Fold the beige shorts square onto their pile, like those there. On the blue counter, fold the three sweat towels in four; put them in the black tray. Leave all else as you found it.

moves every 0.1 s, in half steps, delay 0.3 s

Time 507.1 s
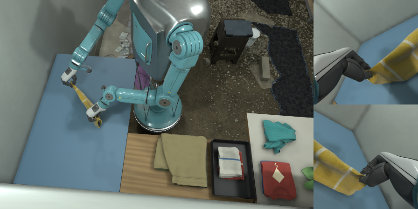C566 R371772406485598488422481441001t515533624i522549625m502550625e432714488 L414772353485598489580519557001t514467625i521452625m504450624e514722363

R470488474495498507500 L470488474495502507500
R470488474495498507500 L469490472495500507500
R470490474495498507500 L467492472495500507500
R468492476495498507500 L467490472493500508500
R470492476495496505500 L470492474495502507500i497521489
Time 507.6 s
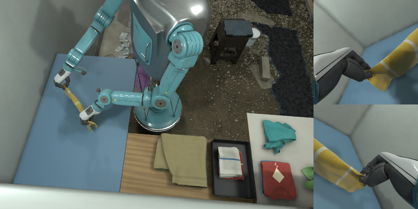C566 R363768399479596483425473440001t515533624i522549625m502550625e429711481 L406768346478596485579527555001t514467625i521452625m503450624e508720361

R475494479495498505500 L475494477497502505500
R483496485 L480496484497500503500
R490498492498500502500 L490498492
L498500498
hold
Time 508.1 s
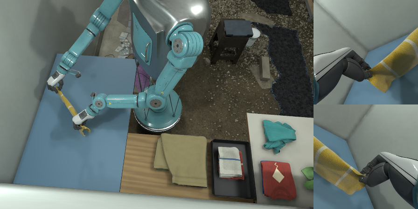C566 R355766393475594478428467439001t515533624i522549625m502550626e426707473 L398766339473594481578533553001t514467625i521452625m503450624e502717360

hold
hold
hold
hold
hold
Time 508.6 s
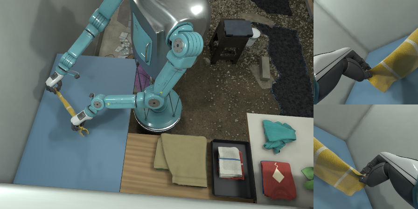C566 R354766392474594478428466439001t515533624i522550625m502550626e426706472 L397766339473594481578534553001t514467625i521452625m503450624e502717360

hold
hold
hold
hold
hold
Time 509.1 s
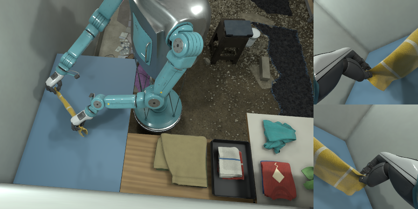C566 R354766392474594478428466439001t515533624i522550625m502550626e426706472 L397766339473594481578534553001t514467625i521452625m503450624e502717360

hold
hold
hold
hold
hold
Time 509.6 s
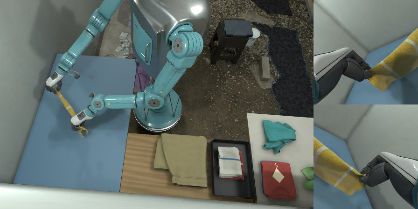C566 R354766392474594478428466439001t515533624i522550625m502550626e426706472 L397766339473594481578534553001t514467625i521452625m503450624e502717360

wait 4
R505508503498498500500 L502506502500502502500
R509516506498498502500 L508512507499502504500
R513522512497500503500 L513520512497502505500
R517524513497500503500 L517526515497502505500
R519528514497500505500 L520528516497504505500
R522528516495500505500 L522528518497504507500
R524528515495500505500 L522526518497502507500
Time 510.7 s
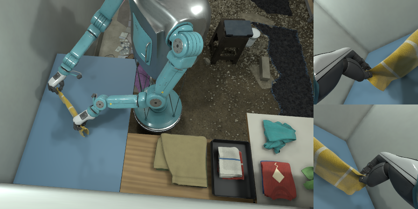C566 R357770394473593476429464440001t515533624i522550625m502550626e429709474 L399770341469593480577537552001t514466625i521452625m503450624e504719362

R522526518495500507500 L522526518495502507500e521512512
R522526518495500507500 L522526518495502505500
R523526520495500505500 L522526518497502505500
R522524518495500505500 L522526518497502505500
R522524518497500505500 L522526518497502507500
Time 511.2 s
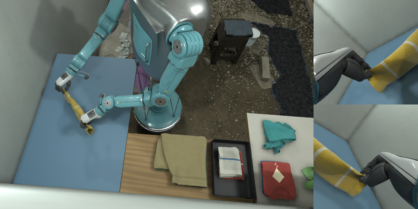C566 R362777399468591472431458441001t515533624i522550625m502550626e438716477 L405777345464591477576543548000t514466625i521452625m503450624e511722365

R522526518497500505500 L524526517497502507500
R522526518495500505500 L525526519497502505500
R524526517495500505500 L522526518495502505500
R524526517495500507500 L522526518495500507500
R522526518493500508500 L524526517496500509500
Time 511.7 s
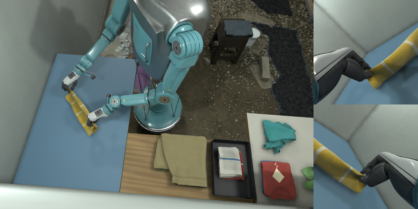C566 R368784403464588469433453443001t515533624i522550626m502550626e447721477 L411783350459588476575547546000t514466625i521452625m503450624e516724370

R525526519493500508500 L522526518496500509500
R525526519493500508500 L522526518494502509500
R523528520493500508500 L523526520494502509500
R522526518493502508500 L524526517496502509500
R522524516493502508500e502500498 L522526516495500507500
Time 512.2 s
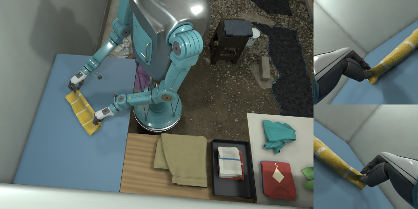C566 R374790408459584464437445445001t515533624i522550626m502550626e455723475 L416790354453584472572555543000t514466625i521452625m503450624e518725373

R519520512495500507500 L519522514495500507500
R511516514497500505500 L513514512
L505508505498502502500
hold
hold
